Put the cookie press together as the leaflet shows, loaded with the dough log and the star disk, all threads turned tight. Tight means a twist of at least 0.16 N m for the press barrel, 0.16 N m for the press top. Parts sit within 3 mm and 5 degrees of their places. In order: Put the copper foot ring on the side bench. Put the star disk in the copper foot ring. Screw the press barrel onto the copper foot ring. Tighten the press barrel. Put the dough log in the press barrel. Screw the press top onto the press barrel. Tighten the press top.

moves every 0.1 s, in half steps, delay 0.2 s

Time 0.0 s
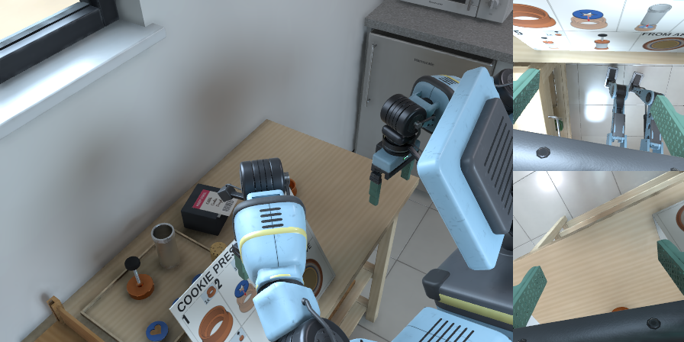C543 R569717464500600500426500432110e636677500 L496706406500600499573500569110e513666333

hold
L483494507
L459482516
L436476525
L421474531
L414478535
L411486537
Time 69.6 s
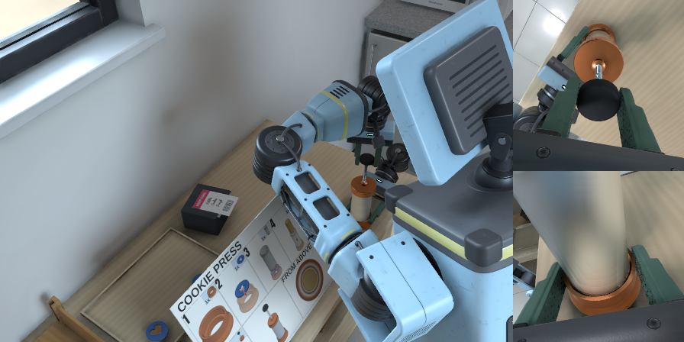C543 R560777498440539430424499565064e662745503 L561728500500600500405500530037e503674449

L500500500501608501500
L500500500501608501500
L499500501501608501500
L500500500501608501500
L501500501501608501500
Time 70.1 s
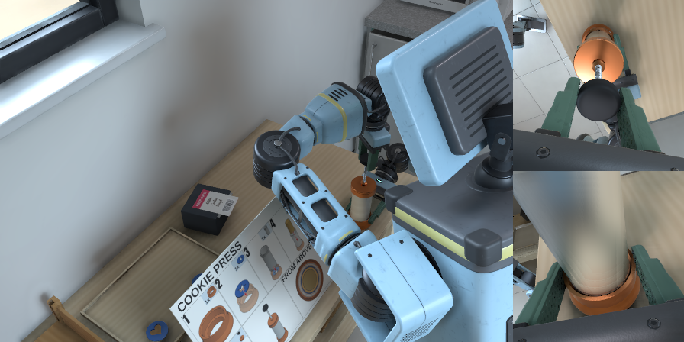C543 R560777498440539430424499565064e662745503 L561728499500600500475500597037e503678449

L501500501501608501500
L500500500501608501500e500504500
L500500500501608501500
L500500500500608500500
L500500500500608500500
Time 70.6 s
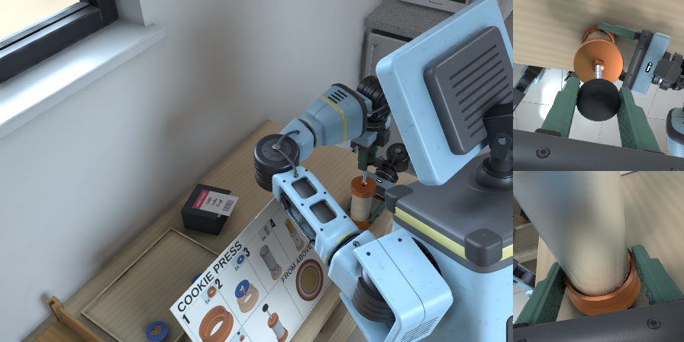C543 R560777498440539430424499565064e662745503 L561729499499600500570501571037e503681450

L500500500500608500500
L500500500500606500500
L500500500500606500500
L500500500501606501500
L500500500501576501500
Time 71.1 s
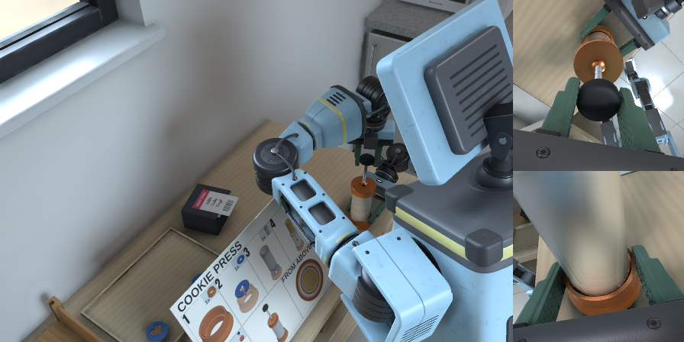C543 R560777498440539430424500565064e662744503 L561729500500600500598500478037e503684450

L500500500500532500511
hold
hold
L500500500501500501500
hold
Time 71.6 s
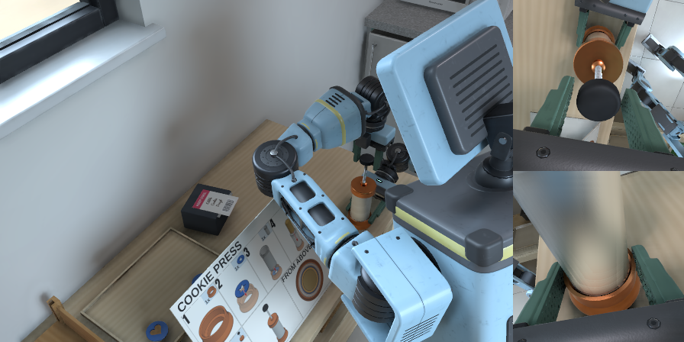C543 R560777498440539430424500565064e662744503 L561729500500600500579499438048e503685450

L500500500500466500500e500488500
L500500500500420500500
L499500499500394500500
L500498500500388500500
L500500500499388499500
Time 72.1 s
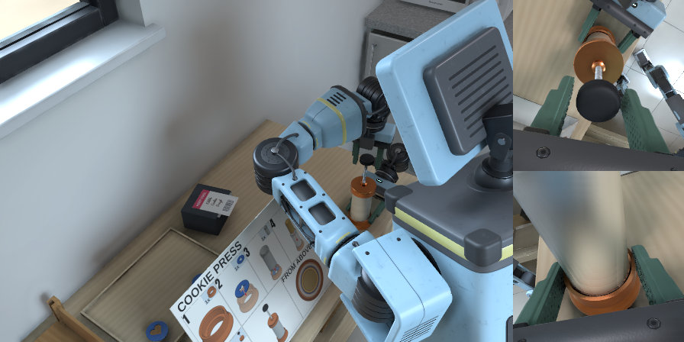C543 R560777498440539430424500565064e662745503 L561729500499600500596501473048e503683450

L500500500500388497500
L500500500501388499500
L500500500500388500500
L500500500500388500500e504482498
L500500500500388500500
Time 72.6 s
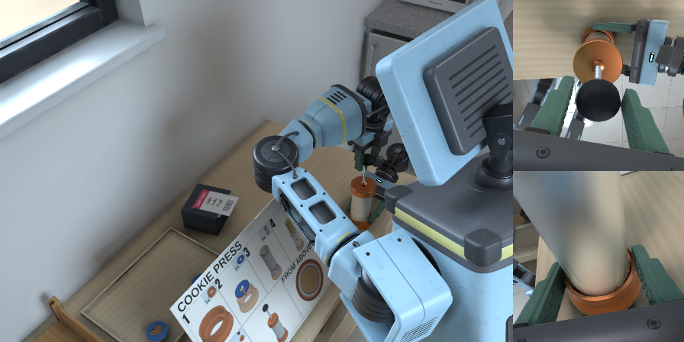C543 R560777498440539430424500565064e662745503 L561729500500600500571500571048e503682450

L500498500501388499500
L500500500501388499500
L500500500501388499500
L501500499499388499500
L499500499499388499500
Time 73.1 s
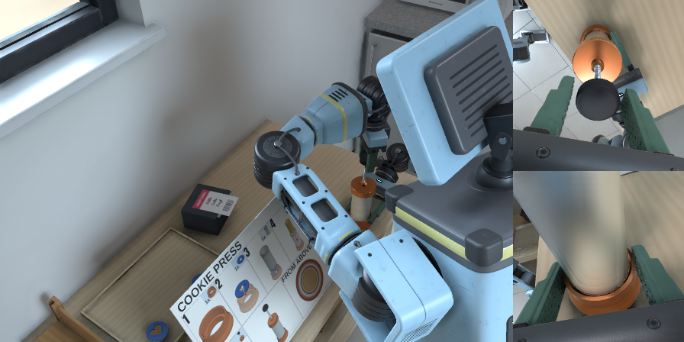C543 R560777498440539430424500565064e662744503 L561729500500600500462500593048e503678449

L500500500500390500500e501480496
L500500500500422500500
L501498499500468500500
hold
hold
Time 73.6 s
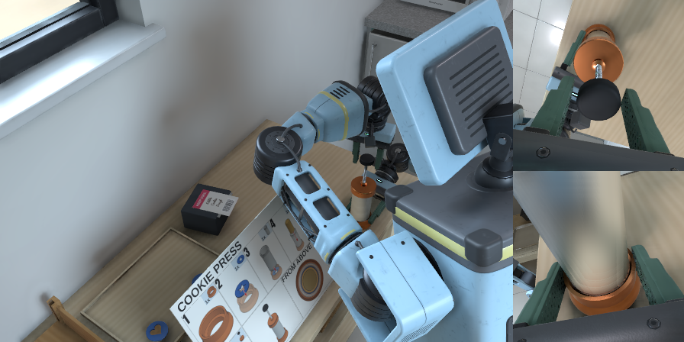C543 R560777498440539430424500565064e662745503 L561729500500600500408500540048e503675449

L499500501500500500460
L500500500500500500460
L500500500500500500460
hold
L500500500500502500500
L500500500500536500500
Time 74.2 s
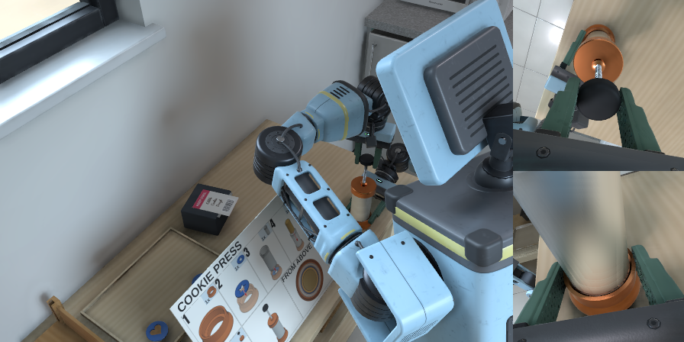C543 R560777498440539430424500565064e662745503 L561729500500600500408500540037e503675449

L500500500500582500500
L500500500500610500500
L500500500500616500500
L500500500500618500500
L500500500501618501500
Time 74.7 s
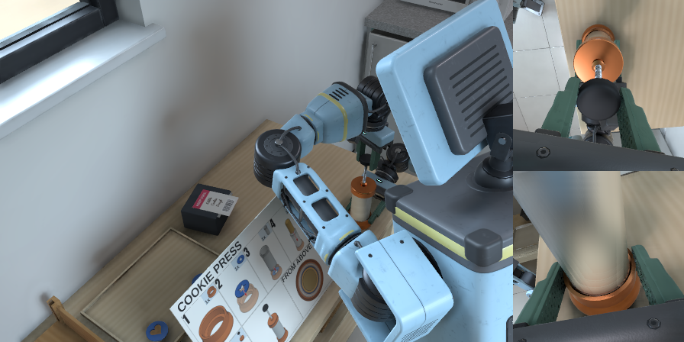C543 R560777498440539430424500565064e662745503 L561729500500600500449500586037e503677449

L500500500501618501500e497508500
L500500500500618500500
L500500500500618500500
L500500500500618500500
L500500500501618501500e500504500
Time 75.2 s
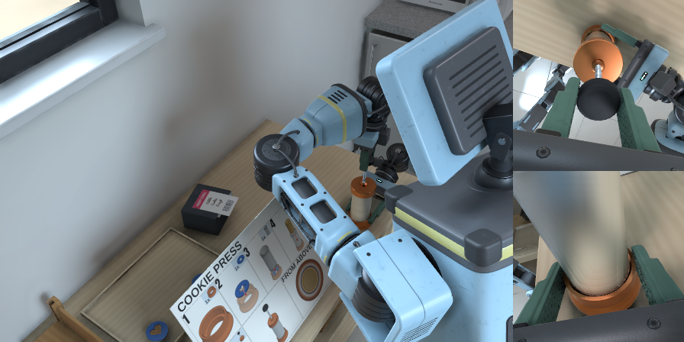C543 R560777498440539430424500565064e662745503 L561729500500600500555500583037e503681450

L500500500501616501500
L500500500500616500500
L500500500499616501500
L500500500500584503500
L500500500501538501500
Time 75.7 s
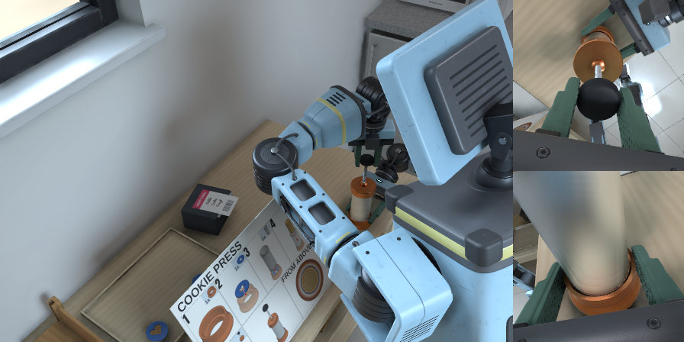C543 R560777499439539431425500566064e662745503 L561729500500600500598500479037e503684450

L500500500500512500500
hold
hold
L501500499500522500500
L501500499500548500500
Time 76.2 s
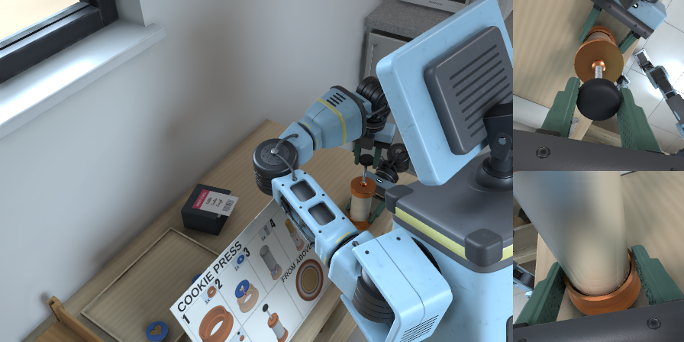C543 R560777499439539431425500566064e662745503 L561729500499600500593501463037e503684450

L500500500500544500500
L500500500500522500500
hold
hold
R501500499499496499536 L501500499500502500533
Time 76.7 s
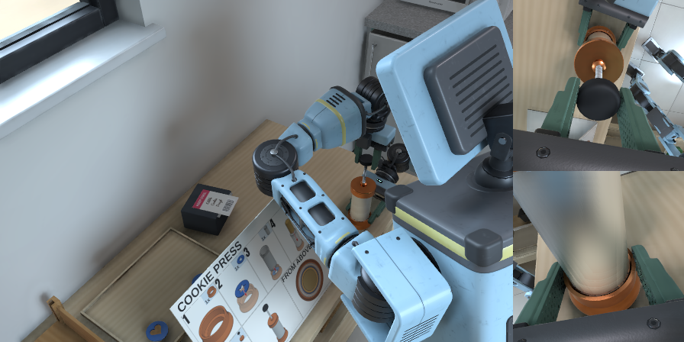C543 R560777499439539431425500566064e662745503 L561729500500600500582500442037e503685450

hold
hold
hold
hold
hold
R506500506 L500492500
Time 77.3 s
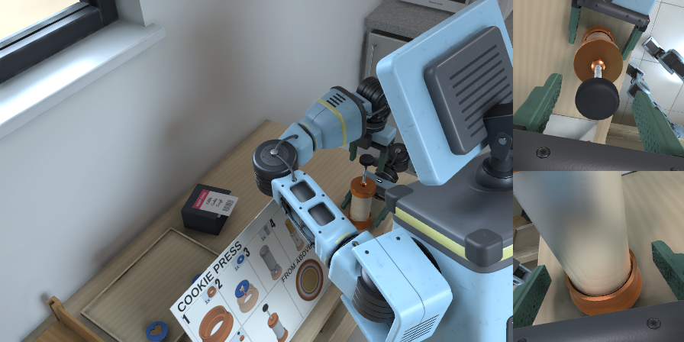C543 R560777498440539430424500565100e662744503 L561729499500600500581500441070e503685450

R519496524 L500466497
R535488542 L501448482500492500500
R545478551 L503456445500466500500e480468481
R547472555 L505474411499442499530e465472470
R542472551 L505486397499432499500
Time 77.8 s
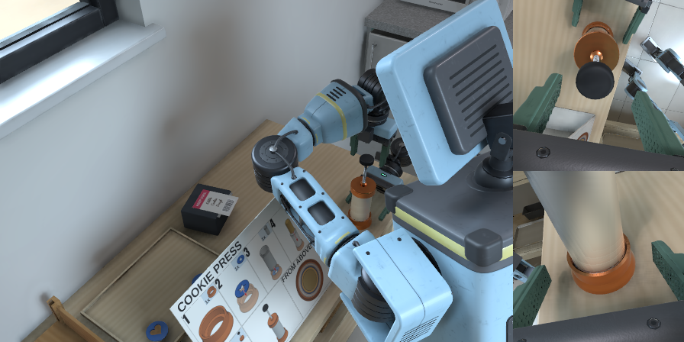C543 R566774506440539430424500565100e665742505 L562721494500600500587501451070e501680448

R532474539 L503492398500434500500
R519486521 L505496411499444499500
L504496432499456499500
L501498465497476500500
hold
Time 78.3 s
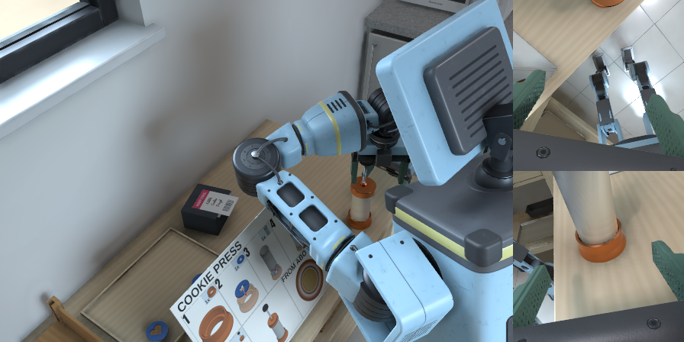C543 R574769515440539430424500565100e668738507 L563718471500600501600500500100e493676441

hold
hold
L501500499
hold
hold
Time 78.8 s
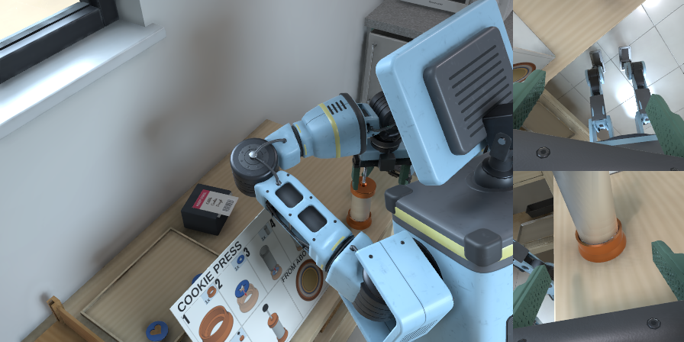C543 R574769515440539430424500565100e668738507 L563718468500600500600500506100e492675440

hold
hold
hold
hold
hold
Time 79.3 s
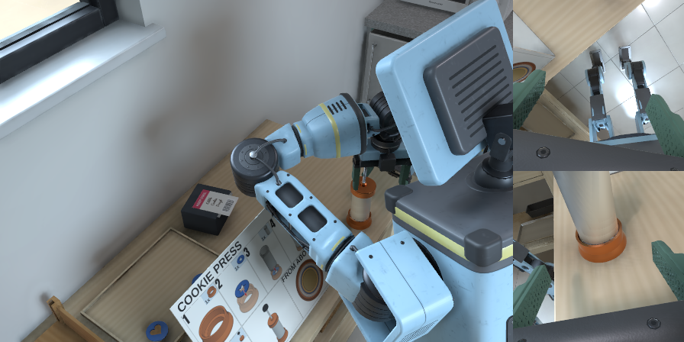C543 R574769515440539430424500565100e668738507 L563718468500600499600500506100e492675440

hold
hold
hold
hold
hold
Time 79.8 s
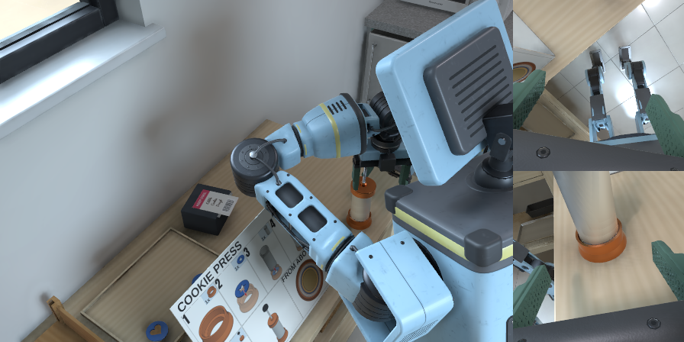C543 R574769514440539430424500565100e668738507 L563718468500600499600500506100e492675440

done
